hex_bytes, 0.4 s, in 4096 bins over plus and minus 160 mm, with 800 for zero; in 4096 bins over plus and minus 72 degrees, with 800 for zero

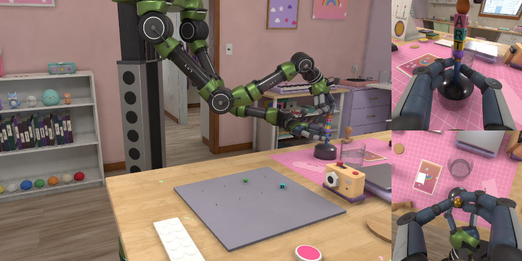R 528 291 1189, 30 89 -35, -75 -1 -67, 13, tips 0 -16 129, 12 14 130, -12 16 131. L 520 387 1194, 71 14 -69, -70 0 -72, 7, tips 0 13 145, 12 -11 146, -12 -11 146. Base. Camera 467, 0 28 96, 100 2 0

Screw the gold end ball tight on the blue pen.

7E87E57FB9FA80041EE388007F17FF8008008008007F1801801804801800800800FFF800800800800800800800800800800800800
